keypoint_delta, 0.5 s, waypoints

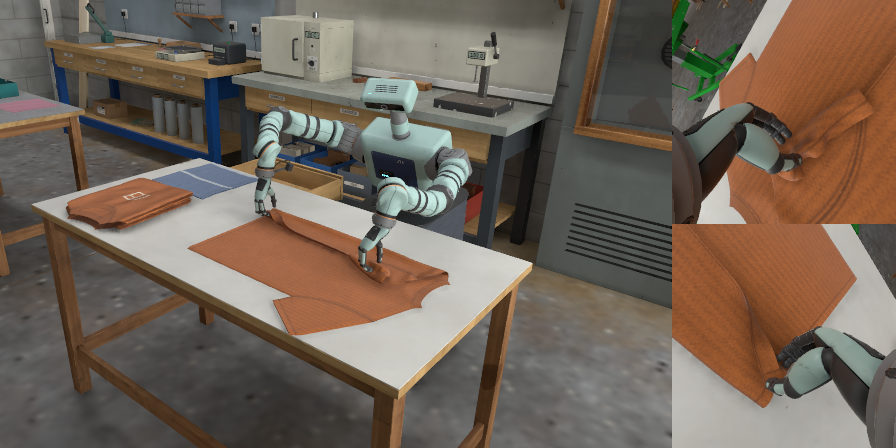R -196 738 1791, 29 88 37, -54 47 -70, 26, tips 12 20 104, 18 59 105, 3 59 105. L 126 734 1412, 23 96 18, 75 -29 59, 26, tips 12 -20 104, 18 -59 105, 3 -58 105. Base. Camera 1575, 1 40 92, 100 -3 0

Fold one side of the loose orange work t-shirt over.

R514451517482522479464513456t500494500i500506500m500506500 L522456520479514488460503469t500505500i500495500m500494500
